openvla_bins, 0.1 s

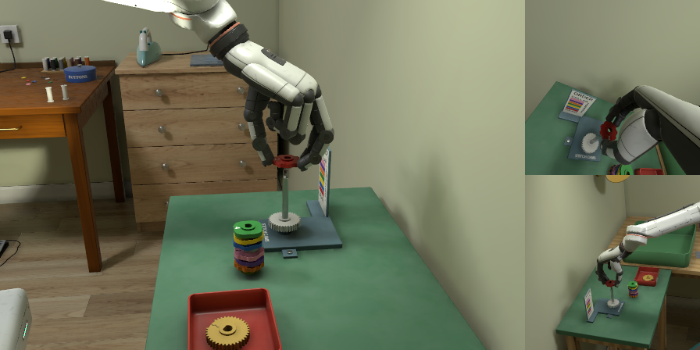R 39 -32 851, 3 92 38, 98 5 -20, 40, tips 21 36 176, 34 97 178, 9 97 178, -14 61 79, -31 59 72. Base. Camera 454, -1 -92 -39

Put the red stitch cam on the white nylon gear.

127 130 129 128 128 128 47 128 128 128 128 128 128 128 128 128 128 128 128 128 128 128 128 128 128
